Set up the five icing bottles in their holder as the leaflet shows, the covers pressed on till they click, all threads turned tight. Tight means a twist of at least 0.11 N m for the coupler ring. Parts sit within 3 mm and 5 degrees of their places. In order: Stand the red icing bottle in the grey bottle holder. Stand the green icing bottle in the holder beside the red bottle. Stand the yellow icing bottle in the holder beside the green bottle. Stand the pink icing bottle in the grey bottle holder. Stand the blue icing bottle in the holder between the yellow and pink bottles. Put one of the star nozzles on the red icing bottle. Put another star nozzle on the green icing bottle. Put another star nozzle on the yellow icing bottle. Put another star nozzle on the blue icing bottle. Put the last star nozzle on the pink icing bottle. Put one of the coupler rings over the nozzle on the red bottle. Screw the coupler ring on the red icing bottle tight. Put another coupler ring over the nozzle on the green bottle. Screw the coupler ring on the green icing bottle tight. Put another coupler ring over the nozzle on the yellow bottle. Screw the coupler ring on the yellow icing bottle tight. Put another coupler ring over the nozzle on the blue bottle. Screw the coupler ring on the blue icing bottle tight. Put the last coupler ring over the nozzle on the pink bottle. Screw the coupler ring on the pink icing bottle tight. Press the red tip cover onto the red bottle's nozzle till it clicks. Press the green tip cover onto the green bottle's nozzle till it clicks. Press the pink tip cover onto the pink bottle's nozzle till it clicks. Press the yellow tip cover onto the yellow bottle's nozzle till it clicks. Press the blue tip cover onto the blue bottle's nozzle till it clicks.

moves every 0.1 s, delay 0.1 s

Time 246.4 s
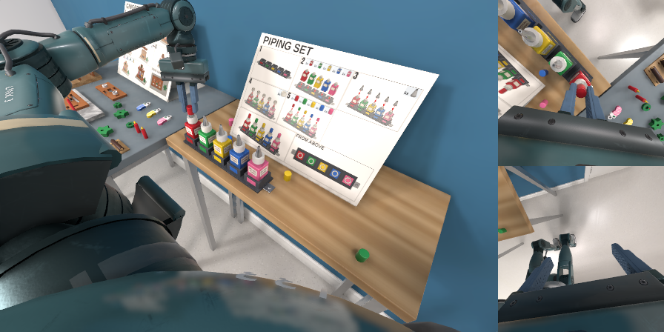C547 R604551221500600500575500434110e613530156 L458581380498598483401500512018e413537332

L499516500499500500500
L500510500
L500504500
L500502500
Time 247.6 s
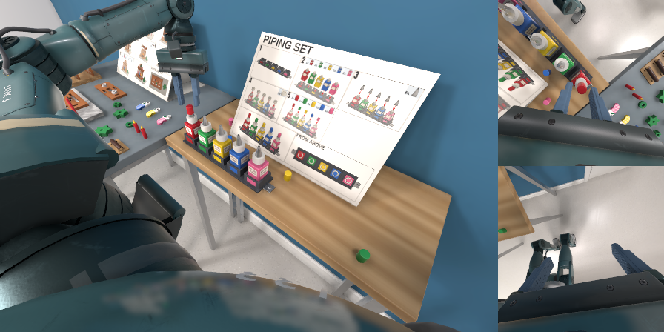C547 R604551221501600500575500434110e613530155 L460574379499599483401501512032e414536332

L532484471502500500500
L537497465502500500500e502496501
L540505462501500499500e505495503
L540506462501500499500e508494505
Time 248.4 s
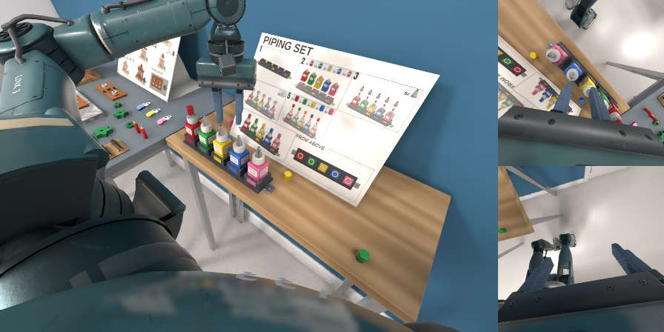C547 R604551221501600500575500434110e613530155 L490572350499599489401500512032e419532335

L540507463502500500500
L541507462502500499500e532489513
L540506462
L539506462501500499500
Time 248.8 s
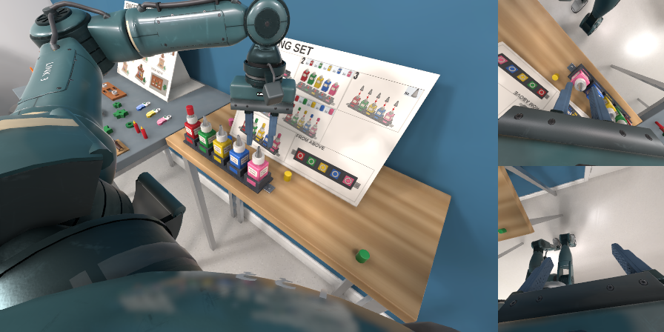C547 R604551221500600500575500434110e613530155 L507574334499600492401500512032e432529341

L540506462501500499500
L540506463502500499500
L540506462e552490504
L540507463502500500500e553490501
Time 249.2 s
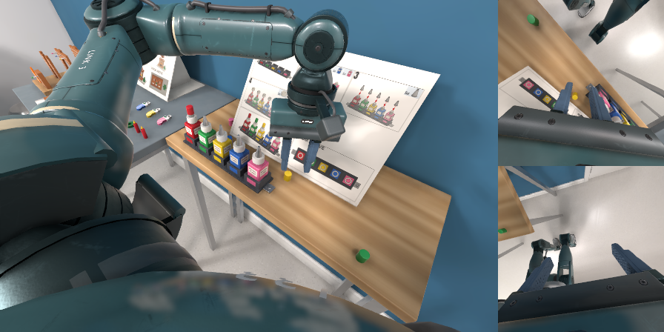C547 R604551221501600500575500434110e613530155 L524577319499600494401500512032e450525345

L540507463e555493497
L540508462502500499500e556494492
L539512463
L537517465502500499500
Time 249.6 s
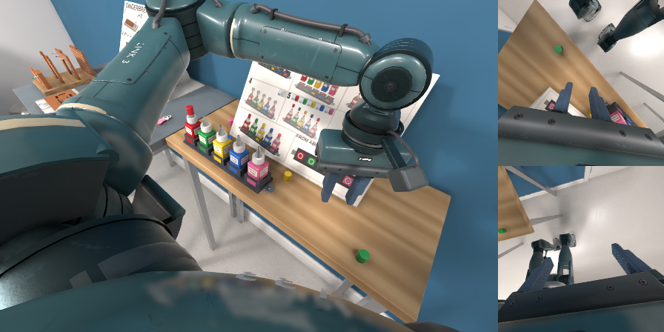C547 R604551221501600500575500434110e613530155 L540580303499600497401500512032e474522344

L532527469
L526535475501500499500
L517538484501500499500e527517490
L508533493e515512494
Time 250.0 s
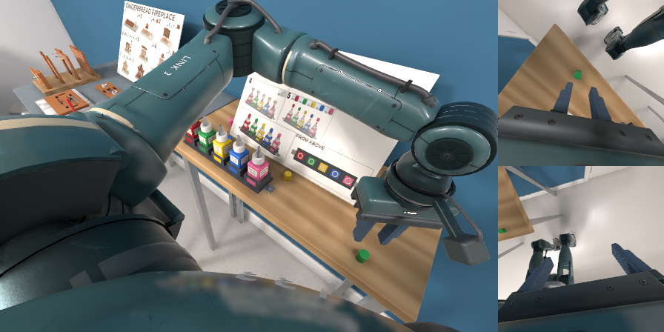C547 R604551221501600500575500434110e613530155 L553592291500600499401500512032e494526338

L502520498e506509498
hold
hold
hold
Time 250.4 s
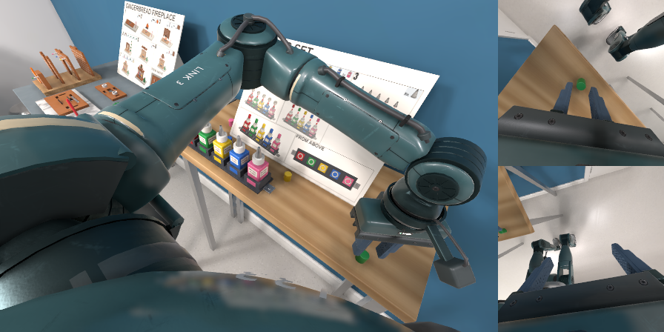C547 R604551221501600500575500434110e613530155 L554600290500600500401500512032e498530337

L500508501
L500516501
L499518501
L499513500
L499507500
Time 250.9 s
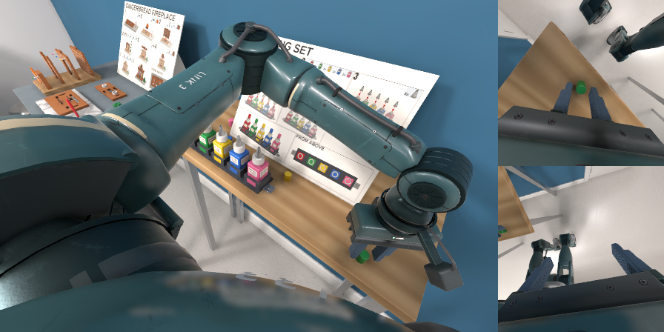C547 R604551221500600500575500434110e612530155 L554605290500600500401500512032e498533337

hold
hold
L500500500
L500500500500500500468
hold
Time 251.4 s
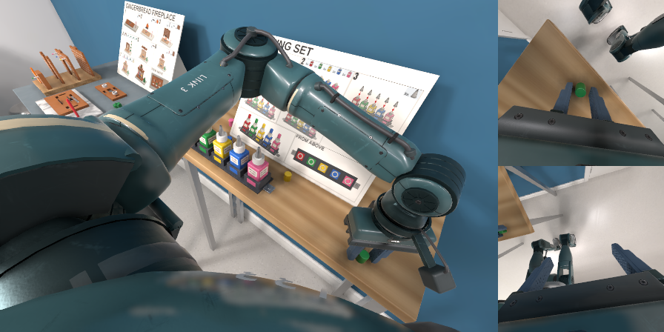C547 R604551221501600500575500434110e613530155 L554607290500600500401500512032e498534337

hold
hold
hold
hold
L500497500
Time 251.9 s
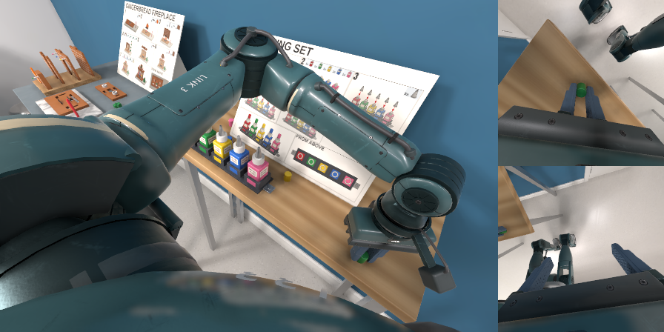C547 R604551221501600500575500434110e613530155 L554607290500600500401500512018e498534337

L500484501
L498469503
L491458509e485476504
L483454516e473472508
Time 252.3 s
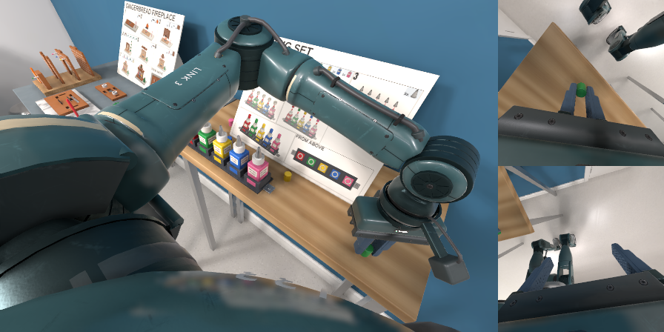C547 R604551221500600500575500434110e612530155 L553598291500600500401500512018e497531337

L474460525
L467471532
L462482537
L460487539
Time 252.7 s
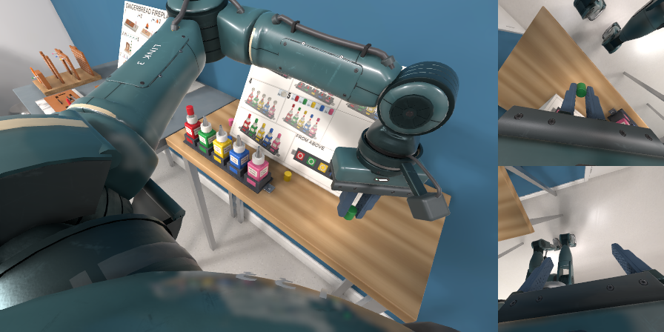C547 R604551221500600500575500434110e613530155 L542583302501600500401501512018e482522342

L459490539501499501500e443501507
L459491539e444501502
L459491539e445504498
L459491540e445508495
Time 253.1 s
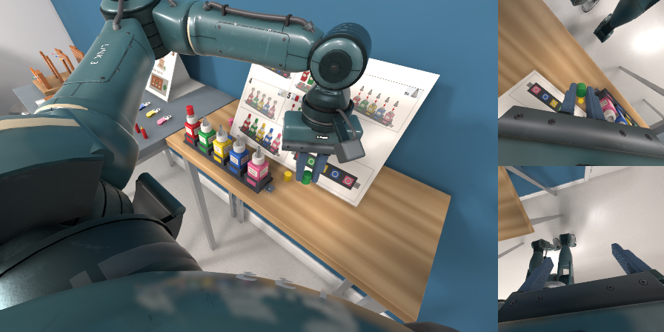C547 R604551221500600500575500434110e613530155 L524578318500600500401500511018e457523345

L459491540e449508491
L459490540
L459490539
L459490539
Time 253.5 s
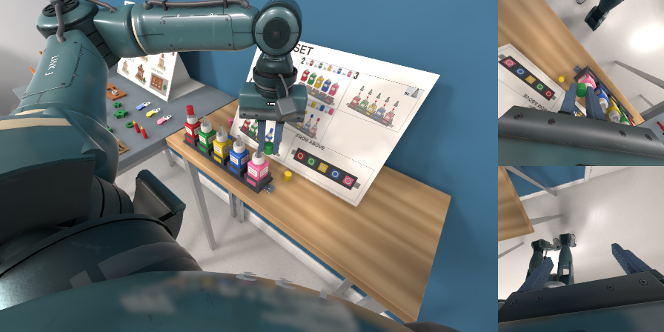C547 R604551221500600500575500434110e613530155 L507574335501600500401501512018e435526342

L460491539
L460491540
L459491540
L459492539
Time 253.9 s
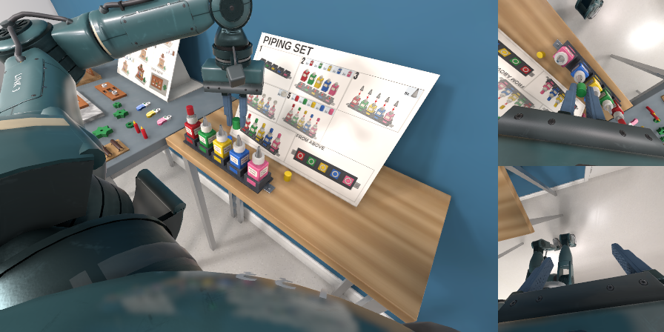C547 R604551221500600500575500434110e613530155 L490570351501600500401501512018e420532335

L459497539
L461504537
L470514528
L482519517
